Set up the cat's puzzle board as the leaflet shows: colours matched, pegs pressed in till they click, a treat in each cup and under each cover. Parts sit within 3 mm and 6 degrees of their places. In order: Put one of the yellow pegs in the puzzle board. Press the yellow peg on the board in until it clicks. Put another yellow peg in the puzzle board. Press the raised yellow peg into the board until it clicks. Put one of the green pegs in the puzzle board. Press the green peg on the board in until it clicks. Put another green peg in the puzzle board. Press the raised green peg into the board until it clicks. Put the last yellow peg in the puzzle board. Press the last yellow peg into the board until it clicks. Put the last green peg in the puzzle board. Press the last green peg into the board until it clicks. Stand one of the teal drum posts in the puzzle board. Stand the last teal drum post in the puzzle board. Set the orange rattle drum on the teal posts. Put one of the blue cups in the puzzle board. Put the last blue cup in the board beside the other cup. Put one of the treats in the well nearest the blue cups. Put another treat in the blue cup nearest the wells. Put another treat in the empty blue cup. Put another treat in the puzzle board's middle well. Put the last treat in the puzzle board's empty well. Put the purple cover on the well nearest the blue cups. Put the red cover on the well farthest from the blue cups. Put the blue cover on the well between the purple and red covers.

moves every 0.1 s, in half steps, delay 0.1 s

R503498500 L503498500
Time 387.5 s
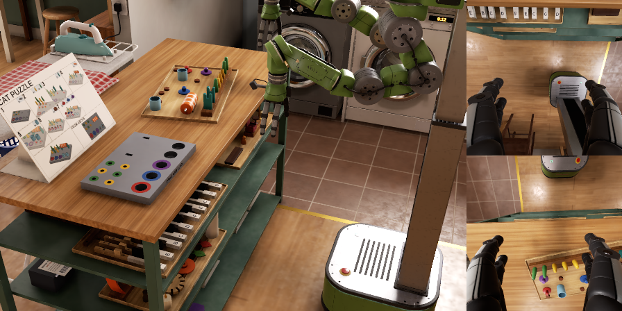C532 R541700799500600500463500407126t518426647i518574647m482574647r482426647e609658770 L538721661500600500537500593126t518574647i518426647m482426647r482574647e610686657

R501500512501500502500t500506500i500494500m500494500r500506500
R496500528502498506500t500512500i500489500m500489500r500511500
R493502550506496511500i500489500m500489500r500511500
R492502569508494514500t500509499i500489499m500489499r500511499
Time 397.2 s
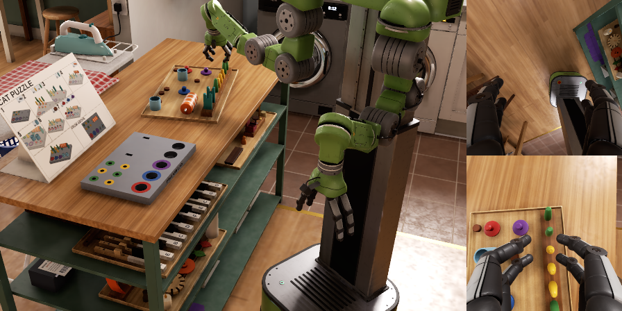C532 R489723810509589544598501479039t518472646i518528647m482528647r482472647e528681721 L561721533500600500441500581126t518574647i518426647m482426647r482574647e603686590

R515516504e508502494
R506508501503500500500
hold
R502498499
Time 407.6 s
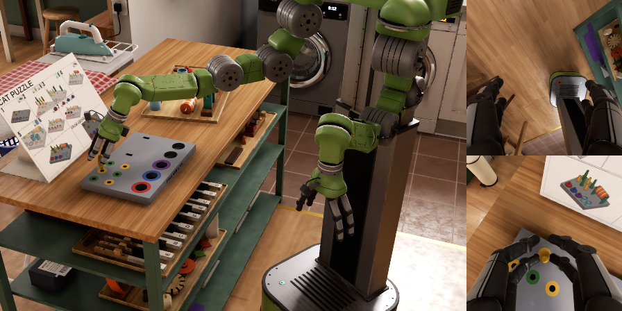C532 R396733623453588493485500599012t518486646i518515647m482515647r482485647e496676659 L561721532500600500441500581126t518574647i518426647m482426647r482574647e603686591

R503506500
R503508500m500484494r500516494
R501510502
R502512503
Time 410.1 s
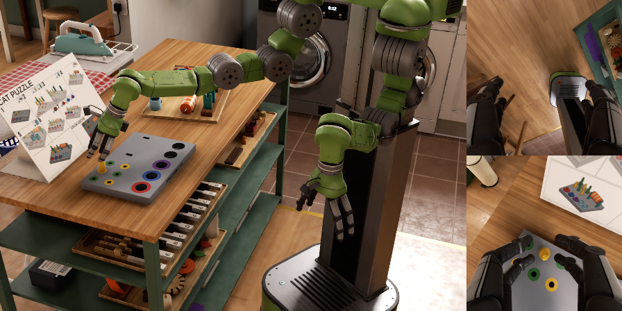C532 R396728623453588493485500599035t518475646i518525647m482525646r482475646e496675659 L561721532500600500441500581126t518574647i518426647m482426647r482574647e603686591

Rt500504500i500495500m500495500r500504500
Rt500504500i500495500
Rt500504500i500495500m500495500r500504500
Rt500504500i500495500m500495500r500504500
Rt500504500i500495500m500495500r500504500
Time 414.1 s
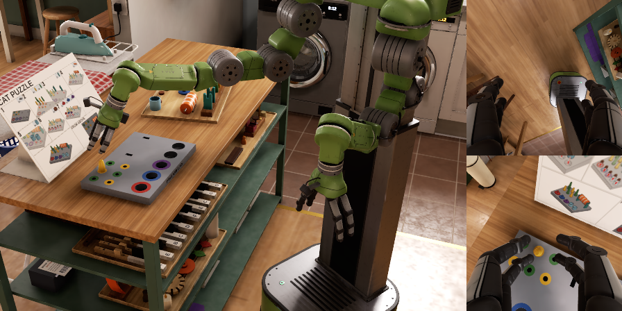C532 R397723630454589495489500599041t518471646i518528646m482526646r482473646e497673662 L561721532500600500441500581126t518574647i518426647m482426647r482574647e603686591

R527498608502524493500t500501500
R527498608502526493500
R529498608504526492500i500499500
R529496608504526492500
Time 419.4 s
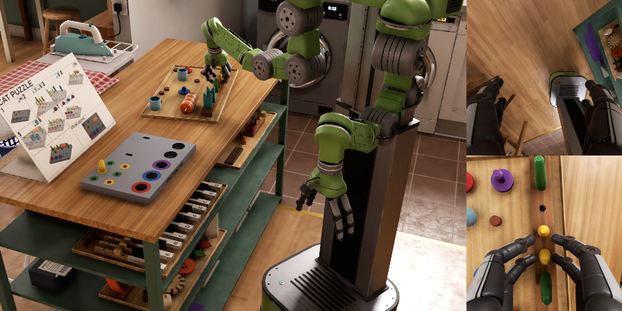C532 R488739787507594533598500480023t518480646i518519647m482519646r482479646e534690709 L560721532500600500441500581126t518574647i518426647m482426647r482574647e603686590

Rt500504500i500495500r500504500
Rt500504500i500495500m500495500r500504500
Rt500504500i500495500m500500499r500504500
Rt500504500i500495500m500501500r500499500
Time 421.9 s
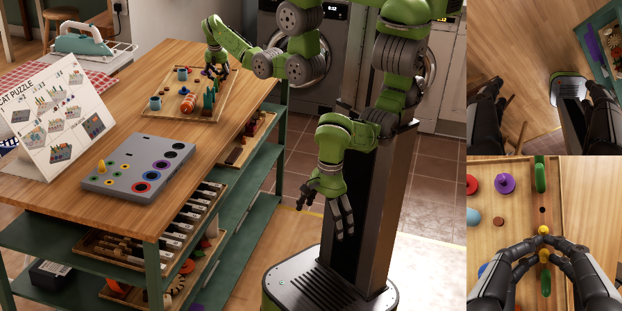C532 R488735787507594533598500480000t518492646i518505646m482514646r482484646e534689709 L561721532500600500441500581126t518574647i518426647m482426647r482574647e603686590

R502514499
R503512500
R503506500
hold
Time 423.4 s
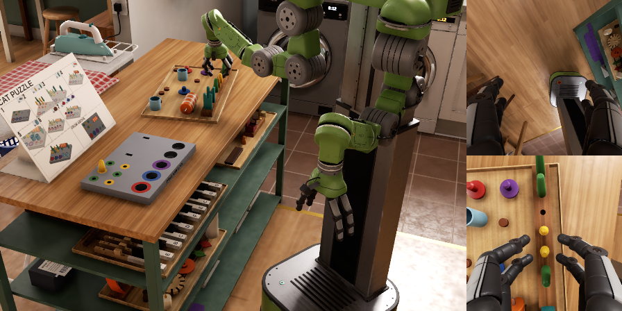C532 R488730787506594534598501480043t518470646i518529647m482528647r482472647e534687710 L561721532500600500441500581126t518574647i518426647m482426647r482574647e603686590

Ri500499500
hold
Rt500501500
Rt500502500i500497500m500497500r500503500
R501508502t500505500i500494500m500495500r500505500
R501518504m500495500r500505500
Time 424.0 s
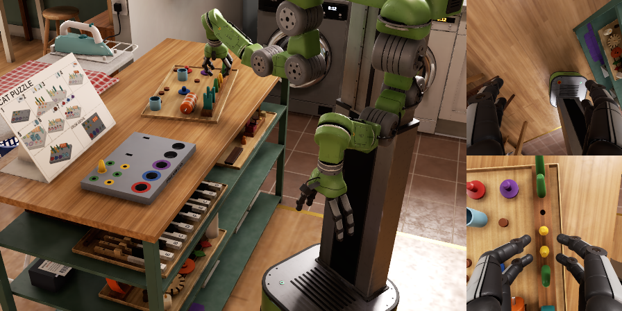C532 R488730787506594533598500480039t518472646i518528647m482527647r482473647e534687710 L561721532500600500441500581126t518574647i518426647m482426647r482574647e603686590

R502530503t500504500i500494500m500495500r500505500
R502534503t500504500i500494500m500495500r500505500
R503532500t500504500i500494500m500495500r500505500
R502520499t500504500i500494500m500495500r500505500
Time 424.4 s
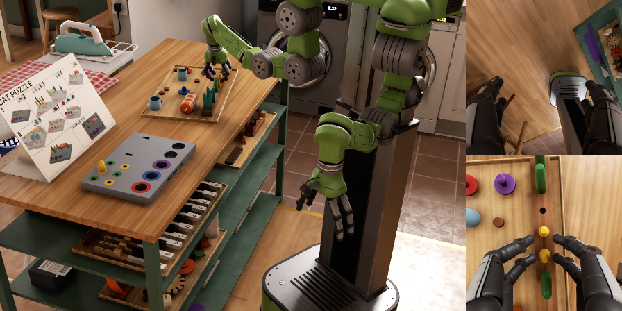C532 R488736788507594533598500480027t518478646i518520647m482521647r482479647e534689710 L560721532500600500441500581126t518574647i518426647m482426647r482574647e603686590

R503510498t500504500i500494500m500495500r500505500
Rt500504501i500494500m500495500r500505500
R503500500t500504501i500494500m500499500r500505500
Rt500505500i500494500r500501500
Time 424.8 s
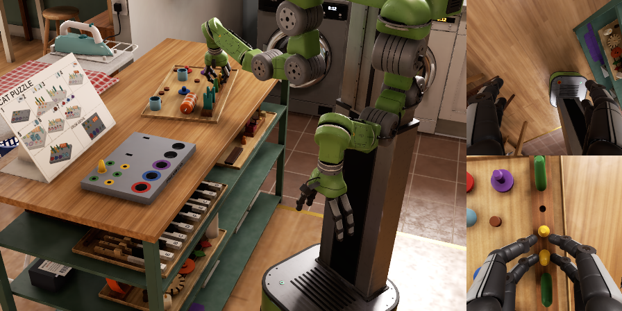C532 R488738788506594533598500480015t518483647i518514647m482517647r482484647e534691710 L561721532500600500441500581126t518574647i518426647m482426647r482574647e603686590

Rt500506499i500494499
Rt500506499i500494499
Rt500505500i500494500
Rt500504500i500496500
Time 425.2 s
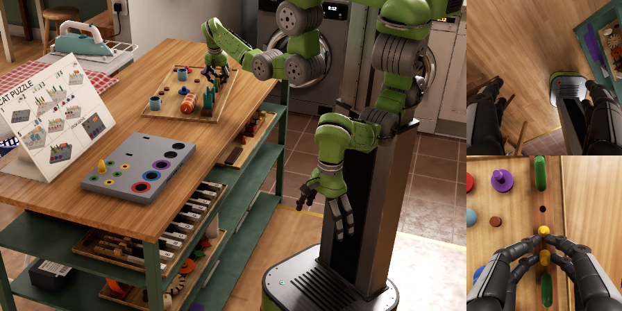C532 R488738788506594533598500480002t518489646i518507646m482517647r482484647e534691710 L561721532500600500441500581126t518574647i518426647m482426647r482574647e603686590

Rt500504500
Rt500505500
R503496500t500511494i500482490m500481492r500519492
R503490500t500522486i500466477m500465481r500535480
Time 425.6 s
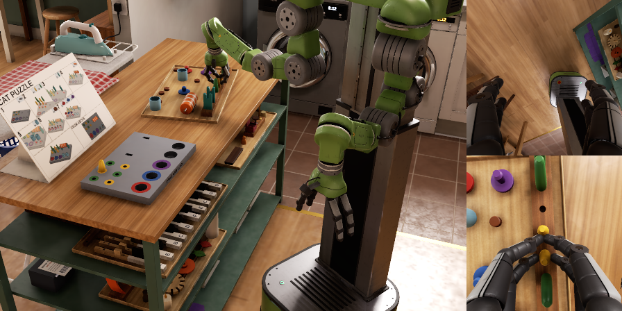C532 R488738788506594533598500480000t518493647i518506647m482517647r482484647e534691710 L561721532500600500441500581126t518574647i518426647m482426647r482574647e603686590

R503482500t500529479i500456464m500455470r500544469
R502474499i500458465m500457470
R502470499i500459466
R502470499r500542471
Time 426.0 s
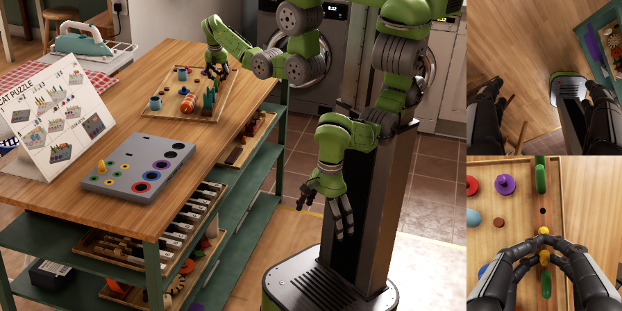C532 R488734788506594533598500480000t518495645i518504646m482515646r482486646e534689710 L561721532500600500441500581126t518574647i518426647m482426647r482574647e603686590

R503480500m500458471
hold
hold
Rt500525483i500462470m500460474r500540474
R500496500t500521486i500466475m500464479r500536479
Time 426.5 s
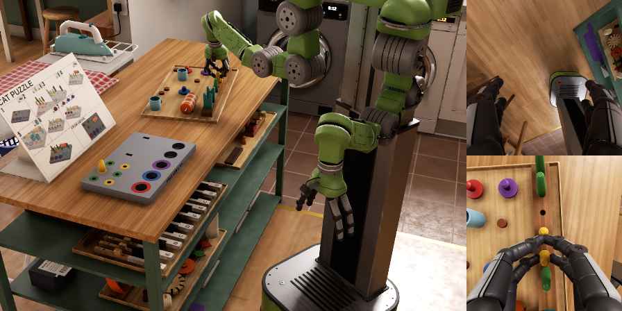C532 R488732788506594533598500480000t518495645i518504646m482515646r482486646e534688710 L561721532500600500441500581126t518574647i518426647m482426647r482574647e603686590

R495480496502498499500t500514490i500476483m500471485r500529485
R485462494503494500500t500500497i500496495m500486495r500513495
R464452485501486502500t500490501i500512501m500498500r500501500
R443452475501480502500t500489502i500515503m500499501r500500501
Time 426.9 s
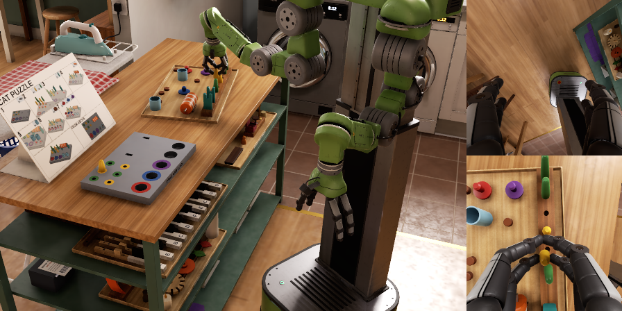C532 R485727787505594535599501483000t518492644i518504644m482515646r482486646e533686710 L561721532500600500441500581126t518574647i518426647m482426647r482574647e603686590

R424458462501474502500t500491502i500513503m500498500
R412468454501468502500t500497501i500506502r500502500
R409472446501466502500i500501500r500503499
R411478442500466503500m500496499r500504499
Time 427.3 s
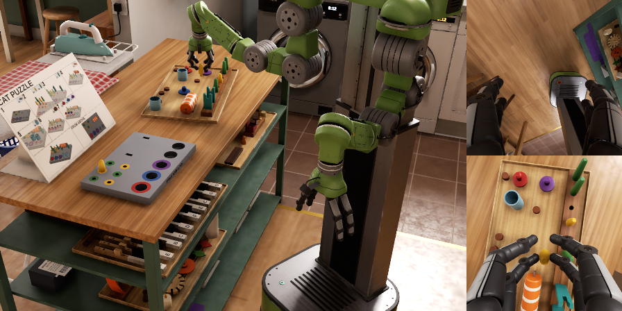C532 R468719779498593536600501504018t518483646i518517647m482516648r482484648e527682710 L560721532500600500441500581126t518574647i518426647m482426647r482574647e603686590

R414482440500466503500t500501500i500499499
R416484436500466503500t500502500m500495498r500504498
R420484430501466502500i500499500r500505498
R423486425501466502500i500499500m500495498
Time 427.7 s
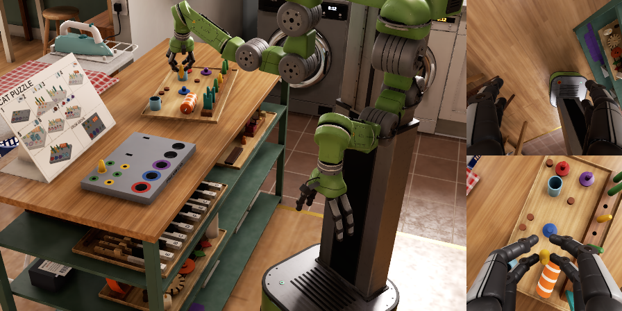C532 R449715765489593534596502528015t518484646i518516646m482516647r482484647e520680707 L560721532500600500441500581126t518574647i518426647m482426647r482574647e603686590

R425488421500468503500m500495498
R428488419500468503500i500499500r500506498
R433490415500468503500t500501501i500499500m500494498
R436490413500468503500
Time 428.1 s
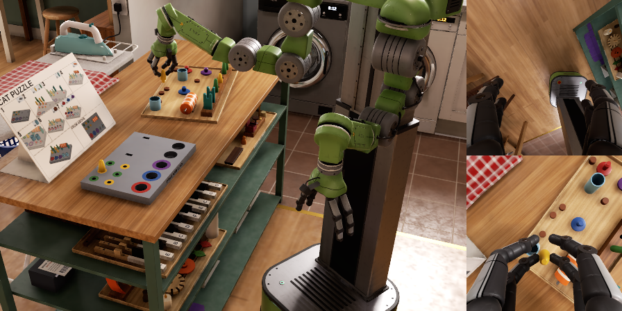C532 R432713749480593531587502550014t518485646i518515647m482516647r482484647e514678703 L560721532500600500441500581126t518574647i518426647m482426647r482574647e603686590

R442492411500468500500r500507498
R447492407500468500500
R449492403500468503500m500493498
R452492403500468503500r500508498
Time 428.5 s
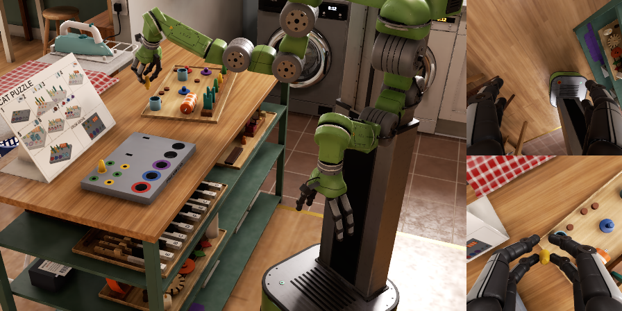C532 R419712729474593526573501568012t518486647i518514647m482516647r482484647e508677697 L560721532500600500441500581126t518574647i518426647m482426647r482574647e603686591

R457494400498468501500m500493497r500508497
R460494397498468501500m500492497
R467496397500468500500r500508497
R470496395500470500500r500508497
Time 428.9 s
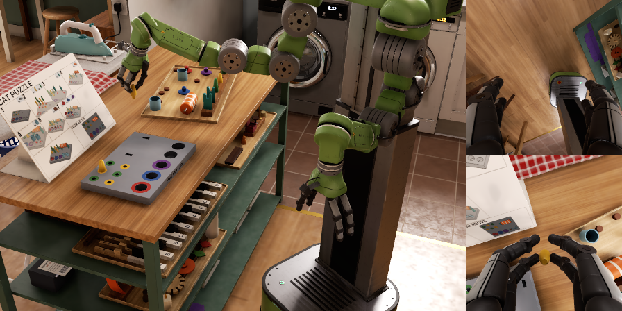C532 R409711708468593519555501583012t518486647i518514647m482516647r482485647e503675691 L560721532500600500441500581126t518574647i518426647m482426647r482574647e603686591

R473498395498470501500
R477496394498470501500m500491497r500509497
R482498393500470500500
R485500391500470500500
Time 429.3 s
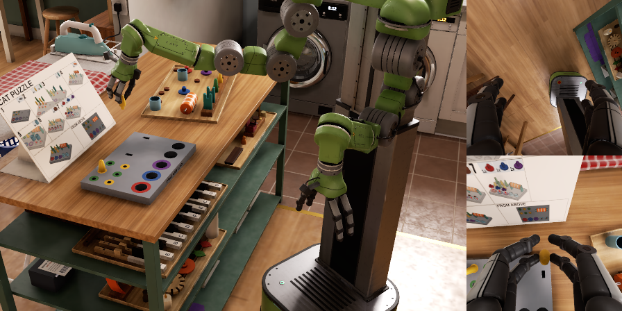C532 R403711685466593512536501593012t518486647i518514647m482516647r482485647e500673683 L560721532500600500441500581126t518574647i518426647m482426647r482574647e603686591

R487500390498470501500m500490497
R491502392498470501500
R495504391500472500500m500490496r500510496
R499504393500472500500
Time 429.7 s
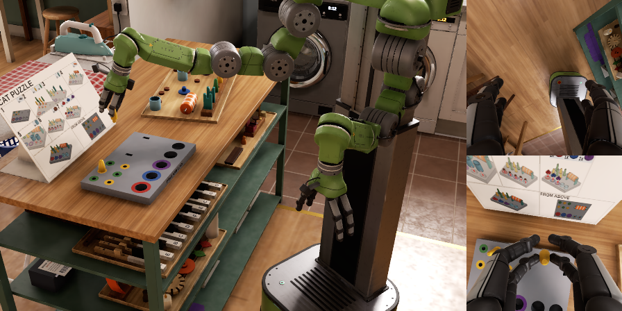C532 R400712659464593504512500599012t518486647i518514647m482515647r482485647e496671672 L560721532500600500441500581126t518574647i518426647m482426647r482574647e603686591

R501506392500472500500m500489496
R503510392500472500500
R508514391500472500500
R512518393499472498500
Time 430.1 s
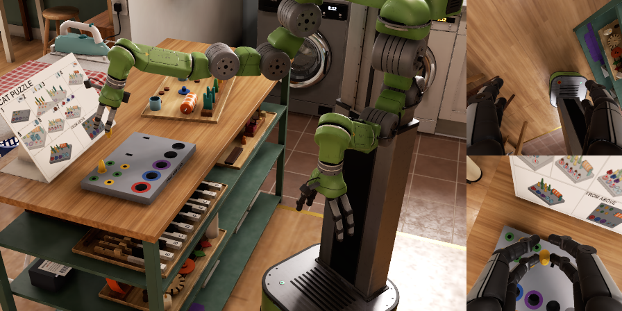C532 R399714638465594499495499600012t518486647i518514647m482515647r482485647e494669665 L561721532500600500441500581126t518574647i518426647m482426647r482574647e603686591

R513524395499474498500r500511496
R514530399498476501500m500488496
R515538414498478501500
R514542432498482501500
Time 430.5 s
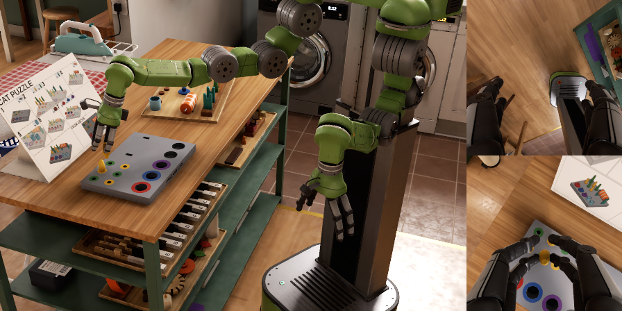C532 R402720616466594492476499597012t518486647i518514647m482515647r482485647e492667656 L561721532500600500441500581126t518574647i518426647m482426647r482574647e603686591

R509544456500488500500
R505542474500494500500m500487495
R504532489r500512496
R503520498498498501500
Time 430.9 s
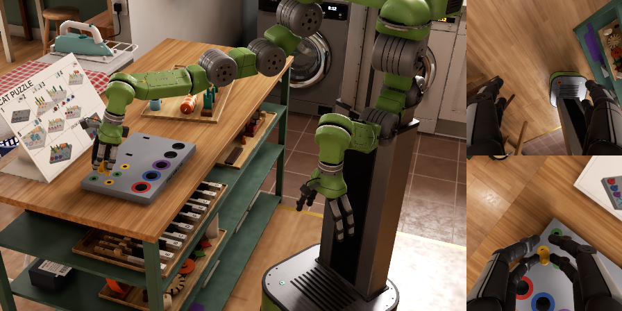C532 R403730607468594491469499595012t518486647i518514647m482515647r482485647e491668650 L561721532500600500441500581126t518574647i518426647m482426647r482574647e603686591

hold
R502500503
hold
Rm500486495r500513495
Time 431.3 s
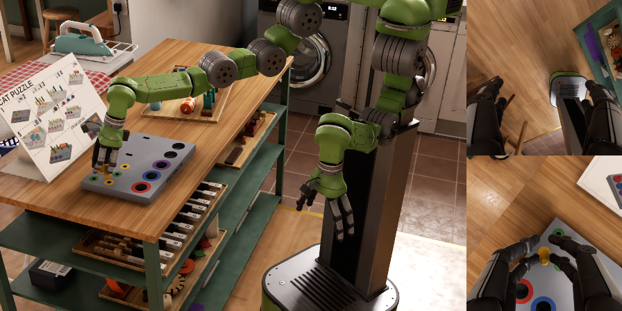C532 R403731606467594490468499595012t518486647i518514647m482515647r482485647e491669650 L561721532500600500441500581126t518574647i518426647m482426647r482574647e603686591

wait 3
Rm500486494
Rr500514495
R502498503
Rr500514494
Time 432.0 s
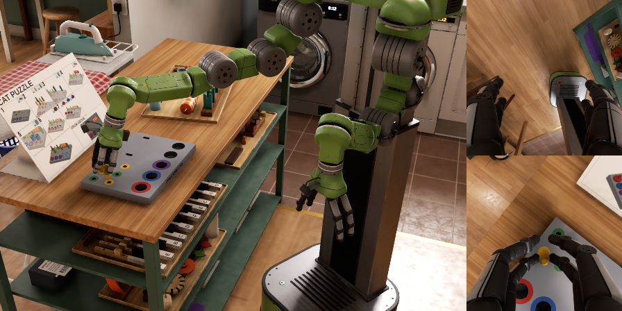C532 R403731607467594490468499595012t518486647i518514647m482515647r482485647e491669650 L561721532500600500441500581126t518574647i518426647m482426647r482574647e603686591

Rm500486494
R504498502
Rr500515494
R506502501
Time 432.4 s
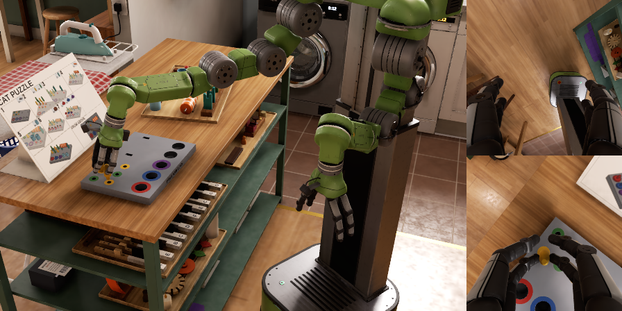C532 R403731607467594490468499595012t518486647i518514647m482515647r482485647e492669651 L561721532500600500441500581126t518574647i518426647m482426647r482574647e603686591

R508508501497500500500m500485494
R508512501
R504510502498500501500
R501508502
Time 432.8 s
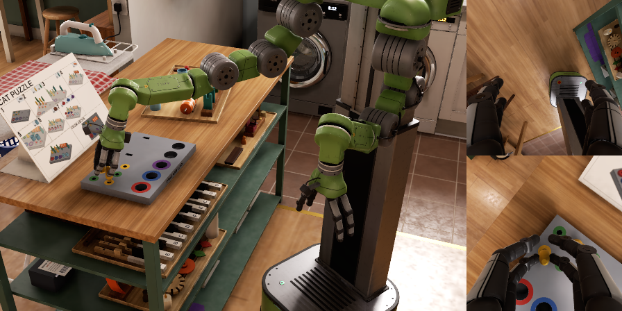C532 R404733607468594489468501595012t518486647i518514647m482515647r482485647e492671651 L561721532500600500441500581126t518574647i518426647m482426647r482574647e603686591

R501512502r500516494
R503512500
R504512502
R504514502
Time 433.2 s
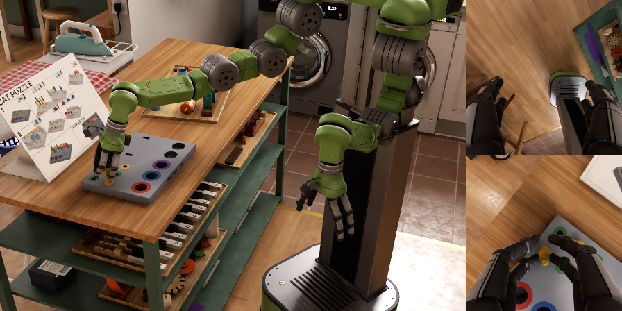C532 R404735606467594488468500595012t518486647i518514647m482515647r482485647e492672651 L561721532500600500441500581126t518574647i518426647m482426647r482574647e603686591

R502516503m500484494
R501512502
hold
Rr500517493
